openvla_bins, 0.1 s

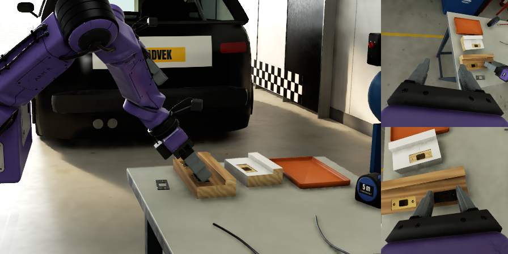R 23 99 1448, 59 74 32, 25 21 -95, 56. L -81 -131 1734, 66 75 5, -2 9 -100, 71. Camera 1316, 1 -97 -22

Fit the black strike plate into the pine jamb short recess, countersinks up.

128 128 128 128 128 128 179 128 128 128 128 128 128 192
